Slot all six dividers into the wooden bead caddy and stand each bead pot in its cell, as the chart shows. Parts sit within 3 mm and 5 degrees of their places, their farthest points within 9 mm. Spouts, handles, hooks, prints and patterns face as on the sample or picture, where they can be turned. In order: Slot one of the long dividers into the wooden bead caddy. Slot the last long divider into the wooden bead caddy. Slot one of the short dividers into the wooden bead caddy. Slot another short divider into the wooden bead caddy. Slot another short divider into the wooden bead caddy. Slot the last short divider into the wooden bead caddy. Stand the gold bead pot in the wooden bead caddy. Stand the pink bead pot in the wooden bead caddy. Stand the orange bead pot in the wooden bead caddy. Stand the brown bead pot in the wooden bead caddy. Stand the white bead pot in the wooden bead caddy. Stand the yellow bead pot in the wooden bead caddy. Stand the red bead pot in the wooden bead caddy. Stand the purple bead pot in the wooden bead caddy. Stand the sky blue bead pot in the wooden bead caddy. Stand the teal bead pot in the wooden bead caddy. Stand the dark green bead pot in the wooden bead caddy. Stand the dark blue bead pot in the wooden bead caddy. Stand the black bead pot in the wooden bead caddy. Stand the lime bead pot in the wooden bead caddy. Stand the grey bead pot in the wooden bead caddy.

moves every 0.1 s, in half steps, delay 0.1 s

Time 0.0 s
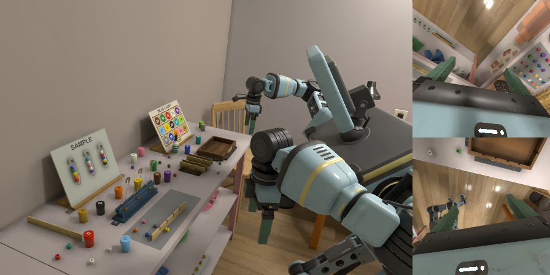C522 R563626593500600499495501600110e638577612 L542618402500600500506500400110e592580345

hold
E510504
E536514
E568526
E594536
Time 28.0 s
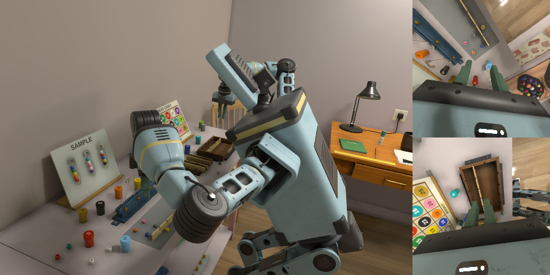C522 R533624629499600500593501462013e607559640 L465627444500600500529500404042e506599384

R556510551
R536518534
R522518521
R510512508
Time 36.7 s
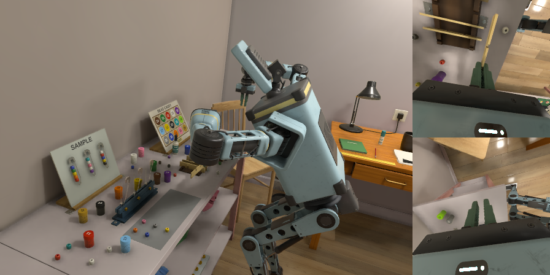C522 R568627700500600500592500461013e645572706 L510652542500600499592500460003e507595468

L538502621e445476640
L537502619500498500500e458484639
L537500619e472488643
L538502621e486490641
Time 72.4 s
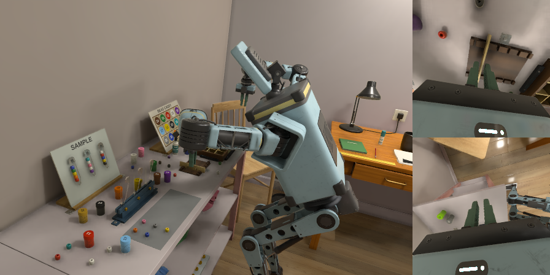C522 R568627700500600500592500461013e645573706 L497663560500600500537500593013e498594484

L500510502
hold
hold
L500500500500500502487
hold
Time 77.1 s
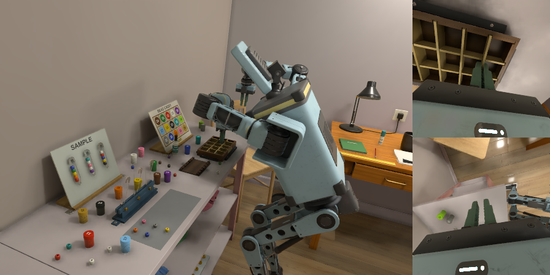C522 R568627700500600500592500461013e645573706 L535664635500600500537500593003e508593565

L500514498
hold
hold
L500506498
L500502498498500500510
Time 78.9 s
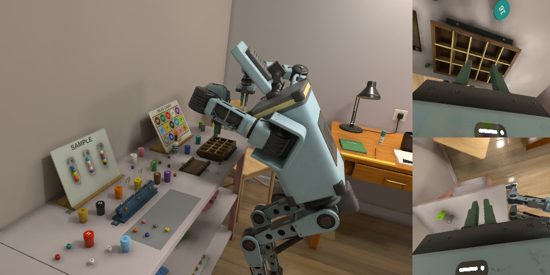C522 R568627700500600500592500461013e645573706 L525648624498600501530500595042e502583550

L417498407501486504500e471494393
L416500405501486504500
L416502405499484506500
L417502407499482506500
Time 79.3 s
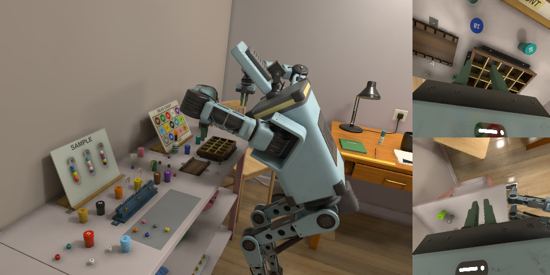C522 R568627700500600500592500461013e645573706 L507647603495600502520499598042e496581527

L417502407499482506500
L417502407501482506500e506504406
L416502405499482506500
L416500405499482506500
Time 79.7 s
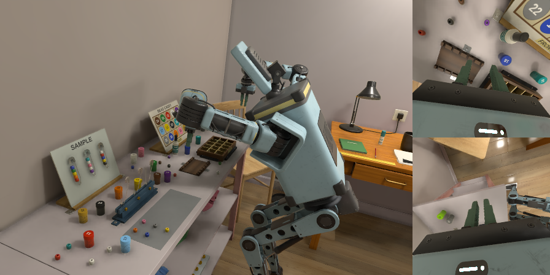C522 R568627700500600500592500461013e645573706 L488647583490600501507500600042e495583506

L416500405499482506500
L418502405499482506500e519512426
L424502402499482506500e522510431
L425500399499480508500e525512433
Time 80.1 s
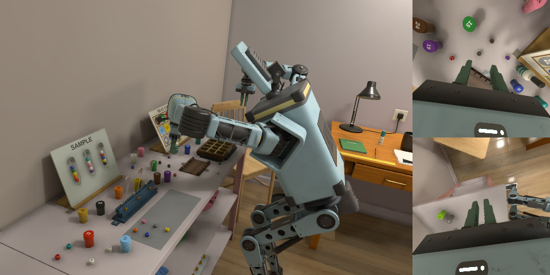C522 R568627700500600500592500461013e645573706 L471648563486599499494500600042e498586489

L429502395497480507500e526512439
L431502394497482507500
L434502392497482507500
L438500391499482506500
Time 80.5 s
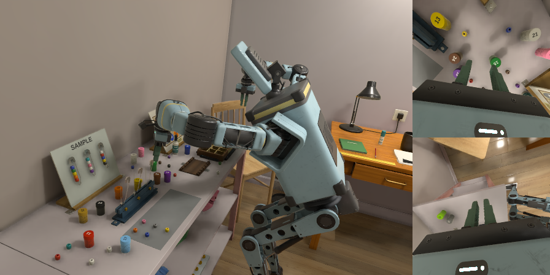C522 R568627700500600500592500461013e645573706 L455648540482598496480500598042e504588476

L440500389499482506500
L440500389497482507500e522512466
L440502389497482507500e518506475
L438500391497484507500
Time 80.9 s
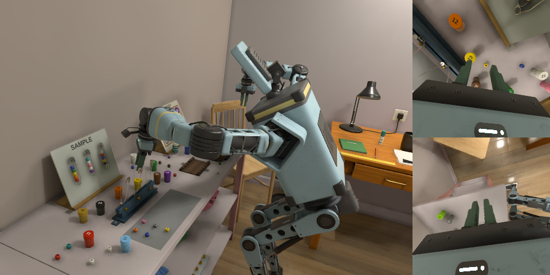C522 R568627700500600500592500461013e645573706 L442648516479597492467500594042e509592466

L440500389497484507500
L440502389497484505500
L440500389497486505500
L440500389497488505500e494504509
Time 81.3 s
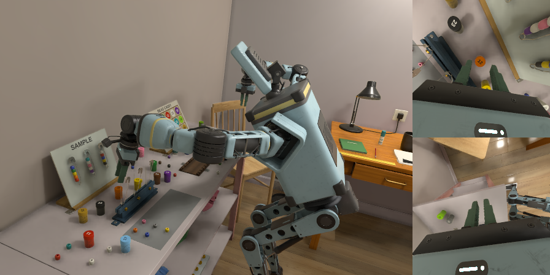C522 R568627700500600500592500461013e645573706 L429648492476596488455500589042e511594463

L442502390497488505500e485502519
L443504396497488505500e475508531
L450510411497492505500e468510538
L459512430498496502500
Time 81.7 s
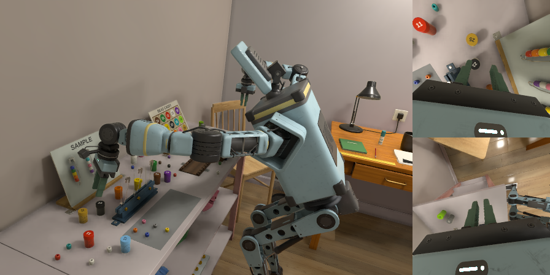C522 R568627700500600500592500461013e645573706 L419649471475596485448500586042e508596467

L471512452498498502500
L483516473
L490510490
L495504497
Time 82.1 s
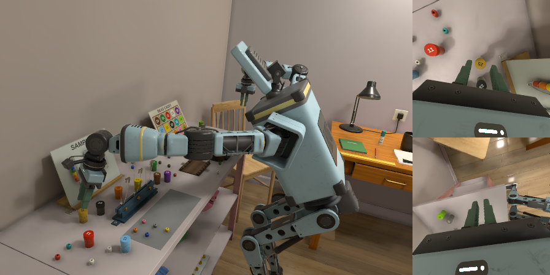C522 R568627700500600500592500461013e645573706 L411652457474595483445500584042e502599475

hold
hold
L500520502500498500500
L500538502
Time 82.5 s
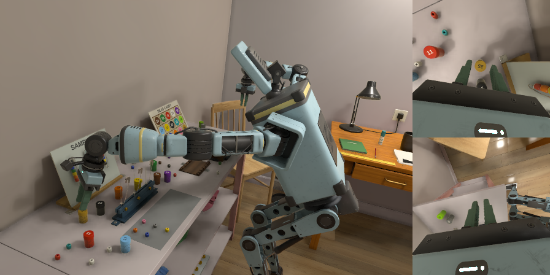C522 R568627700500600500592500461013e645573706 L411653457474595483446500584042e502599476

L500542500
L500534500
L500518500
hold
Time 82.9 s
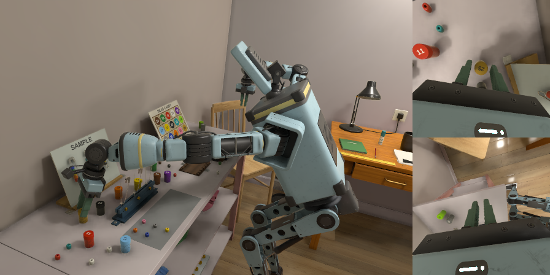C522 R568627700500600500592500461013e645573706 L411660457474595483445500583042e501603476

hold
L500500502500500500484
hold
hold
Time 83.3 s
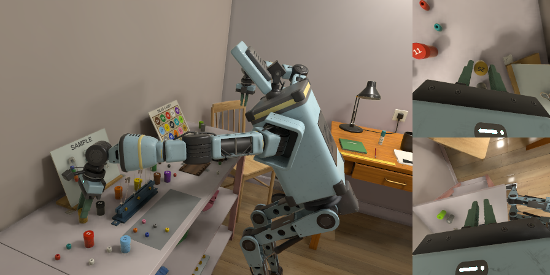C522 R568627700500600500592500461013e645573706 L411661457474595483445500583029e501603476

hold
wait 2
L500480500500500500493
L503460504500504500500
L512438522500518500500
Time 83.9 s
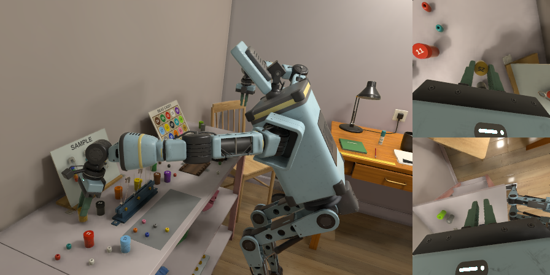C522 R568627700500600500592500461013e645573706 L411658457474595483445500583028e501603476

L524428544500530500500
L536440567502538500500
L545462581502540500500
L551480593500544498500
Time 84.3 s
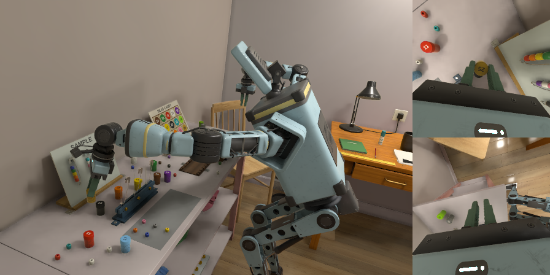C522 R568627700500600500592500461013e645573706 L417645468471595489465500594028e508596466

L557490604500552498500
L562498611502558498500e527502471
L563500613502560500500e522500478
L563502613502564498500e514498487
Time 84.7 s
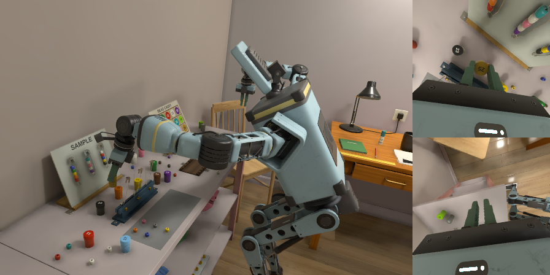C522 R568627700500600500592500461013e645573706 L427643487469595499498501600028e515596458

L562504611502566498500
L562504611502568498500
L564504609502568498500
L564502609502568500500
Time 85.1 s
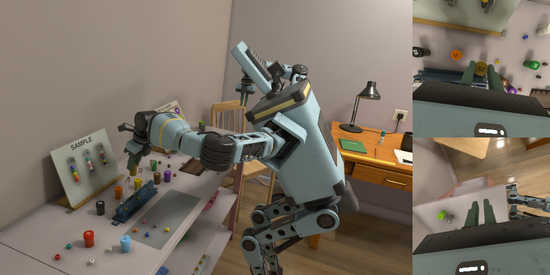C522 R568627700500600500592500461013e645573706 L440643510472595513544501590028e517596456

L563504607500570500500e481488522
L563502605500572498500
L565500604502572498500
L567502602502570500500
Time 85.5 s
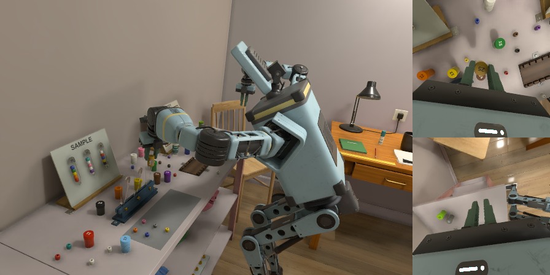C522 R568627700500600500592500461013e645573706 L455644536484595526586501550028e513594460

L568502600502570500500
L572502595500572500500e465486553
L573502593500572500500e465484557
L575500590500572500500e464488563
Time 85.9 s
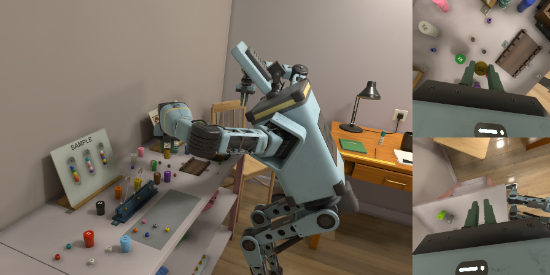C522 R568627700500600500592500461013e645573706 L470644557499595531600501499028e506592470

L578502588500570498500e465496565
L582500585502570498500e466494573
L584500583502570500500e469494579
L584500583502568500500e471496588
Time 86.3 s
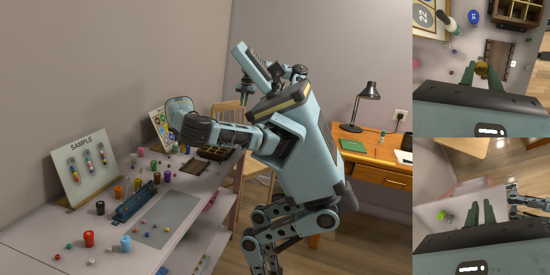C522 R568627700500600500592500461013e645573706 L487644576516595527586500449028e499590484

L584502583500566500500e474498596
L584500583500566500500e480496603
L584502585500566500500e485502612
L584500585500564500500e494500615
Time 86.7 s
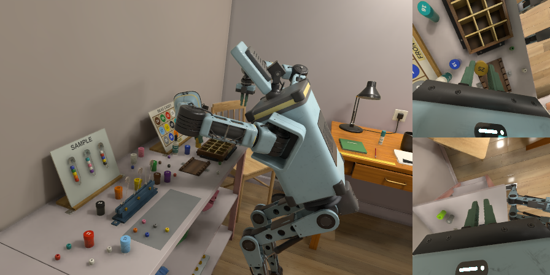C522 R568627700500600500592500461013e645573706 L506644594526595516551500414028e493589505

L584502585500560500500e503504619
L584500585502558500500e514504624
L584502587502556500500e525506628
L584502587500552500500e534508624
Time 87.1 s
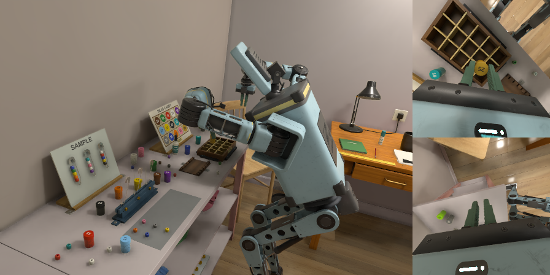C522 R568627700500600500592500461013e645573706 L524645612531595503508500400028e494590531

L584504587500548500500e546506622
L575508578500538500500
L565512568500526500500
L547512551502514500500
